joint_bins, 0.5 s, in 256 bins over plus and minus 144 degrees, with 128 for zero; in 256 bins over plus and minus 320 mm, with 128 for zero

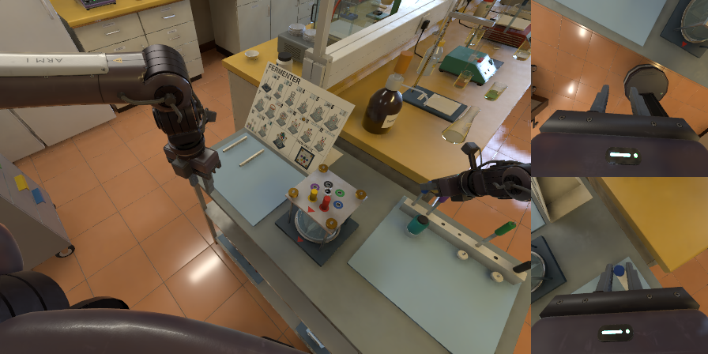R joints 86 43 -120 59 -23 18 89, 702 -319 154, 49 30 -82, 53 -85 0, 23. L joints 120 59 -125 115 -76 10 -48, 430 278 272, 0 0 -100, -19 -98 0, 37. Torso joints 825. Base. Camera 130 22 750, 60 19 -78, 29 -96 0

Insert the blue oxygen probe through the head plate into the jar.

130 129 128 130 126 128 128 1 128 128 128 128 128 128 128 87 128 128 128 128
